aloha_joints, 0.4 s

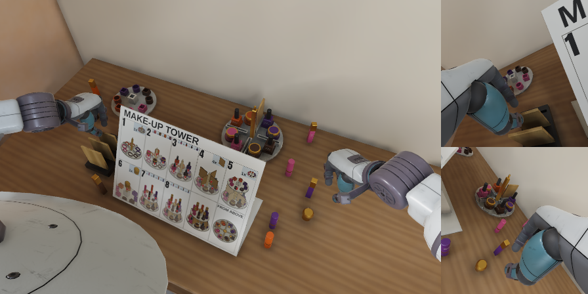R joints 128 68 -117 122 71 -40 27, 636 -245 168, -1 1 -100, 82 57 0, 14, tips 22 34 153, 23 82 155, 9 54 93. L joints 124 90 -119 127 37 -51 70, 590 455 135, 11 0 -99, -97 -20 -11, 5, tips 21 -40 153, 24 -76 155, 9 -54 93. Torso joints 470. Base. Camera 134 -163 923, 54 25 -80, 40 -91 -1
[2.164, 1.575, -2.073, 2.222, 0.648, -0.897, 1.220, 0.04, 0.021, -0.040, 0.153, 0.024, -0.076, 0.155, 0.009, -0.054, 0.093, 2.226, 1.195, -2.046, 2.123, 1.232, -0.706, 0.472, 0.12, 0.022, 0.034, 0.153, 0.023, 0.082, 0.155, 0.009, 0.054, 0.093, 0.470, 0.000, 0.000, 0.000]

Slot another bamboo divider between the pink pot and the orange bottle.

[2.117, 1.551, -2.092, 2.209, 0.572, -0.869, 1.290, 0.00, 0.021, -0.045, 0.153, 0.025, -0.070, 0.155, 0.009, -0.054, 0.093, 2.226, 1.196, -2.046, 2.124, 1.231, -0.707, 0.472, 0.11, 0.022, 0.034, 0.153, 0.023, 0.082, 0.155, 0.009, 0.054, 0.093, 0.470, 0.000, 0.000, 0.000]
